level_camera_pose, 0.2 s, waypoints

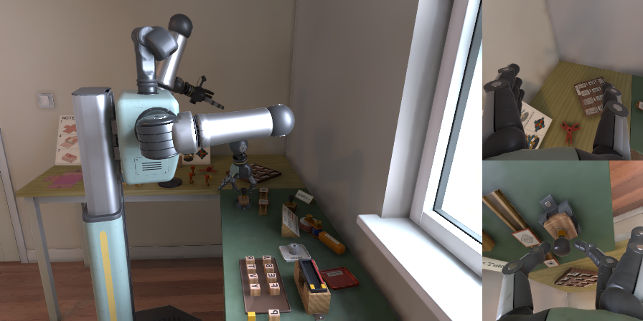R 21 556 1286, 11 95 29, -94 1 33, 37, tips 0 -29 145, 23 101 131, 0 26 146, -23 102 130. L -132 235 1701, 75 40 52, 47 23 -85, 126, tips 0 76 145, 23 -74 147, 0 -74 147, -23 -74 147. Base. Camera 627, 1 31 95, 100 -2 0
R505639571511595529406501533037t500500500i500500500m500500500r500500500 L467559675575540552547523415126t500500500i500500500m500500500r500500500 B500500500

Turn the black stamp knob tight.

R505638572503600507403501524037i500501499 B500499500
